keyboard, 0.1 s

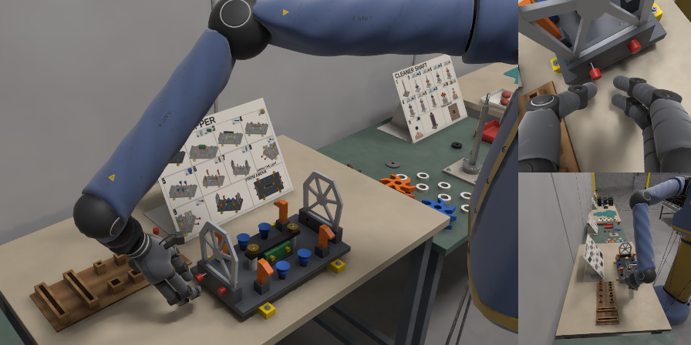R -152 856 970, 46 82 34, 25 24 -94, 22, tips 0 -23 177, 15 22 178, -15 22 178. Base. Camera 919, 1 50 86, 100 -1 0

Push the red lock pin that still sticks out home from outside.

> d4 s1
